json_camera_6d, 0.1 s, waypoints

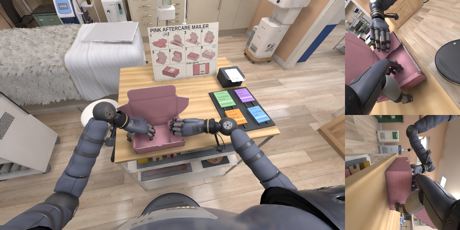R 26 55 658, -54 -15 83, -83 23 -50, 45, tips 15 19 124, 21 85 125, 4 72 126, -12 72 122, -28 74 109. L -146 110 638, -11 59 80, -98 8 -19, 78, tips 15 0 124, 21 -93 125, 4 -94 125, -13 -94 121, -28 -94 107. Base. Head -8 54. Camera 1482, 0 -59 -81
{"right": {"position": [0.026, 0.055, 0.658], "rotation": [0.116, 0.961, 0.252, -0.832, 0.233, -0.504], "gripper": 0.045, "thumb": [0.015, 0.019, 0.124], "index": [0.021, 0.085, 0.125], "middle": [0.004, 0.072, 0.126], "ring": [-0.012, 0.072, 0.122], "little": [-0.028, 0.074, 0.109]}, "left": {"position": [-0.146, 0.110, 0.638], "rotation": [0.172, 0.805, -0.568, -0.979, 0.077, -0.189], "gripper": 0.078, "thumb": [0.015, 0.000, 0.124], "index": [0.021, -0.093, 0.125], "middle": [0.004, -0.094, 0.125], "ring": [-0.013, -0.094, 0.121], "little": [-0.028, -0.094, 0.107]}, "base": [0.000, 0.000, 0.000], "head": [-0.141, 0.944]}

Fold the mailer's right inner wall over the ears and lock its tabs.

{"right": {"position": [0.028, 0.052, 0.664], "rotation": [0.118, 0.962, 0.247, -0.853, 0.225, -0.471], "gripper": 0.001, "thumb": [0.018, 0.050, 0.114], "index": [0.020, 0.067, 0.123], "middle": [0.004, 0.063, 0.122], "ring": [-0.012, 0.074, 0.122], "little": [-0.028, 0.076, 0.109]}, "left": {"position": [-0.148, 0.118, 0.651], "rotation": [0.175, 0.795, -0.581, -0.972, 0.048, -0.228], "gripper": 0.085, "thumb": [0.015, 0.000, 0.124], "index": [0.021, -0.091, 0.126], "middle": [0.002, -0.109, 0.126], "ring": [-0.013, -0.094, 0.122], "little": [-0.028, -0.094, 0.108]}, "base": [0.000, 0.000, 0.000], "head": [-0.141, 0.944]}
